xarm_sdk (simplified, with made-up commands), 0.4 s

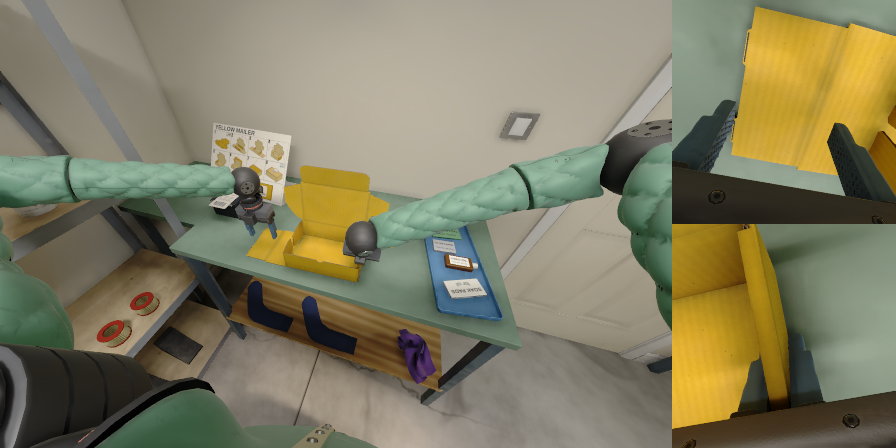R 640 91 860, 47 3 -88, 5 -100 0, 9. L 610 446 895, 0 -6 -100, 6 -100 6, 76. Base. Head 17 41. Camera 140 32 1451, 71 22 -67, 29 -96 0
right.set_servo_cartesian([640.2, 90.9, 860.3, -179.7, -27.8, 2.8])
right.set_gripper_position(73)
left.set_servo_cartesian([609.9, 445.8, 894.8, 176.7, 0.3, 3.6])
left.set_gripper_position(590)
base.move(0.0, 0.0, 0.0)
head.move(17.1, 41.3)

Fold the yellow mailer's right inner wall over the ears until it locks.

right.set_servo_cartesian([641.2, 90.6, 849.7, -180.0, -29.8, 3.4])
right.set_gripper_position(52)
left.set_servo_cartesian([613.6, 451.2, 861.6, 176.7, 0.0, 2.9])
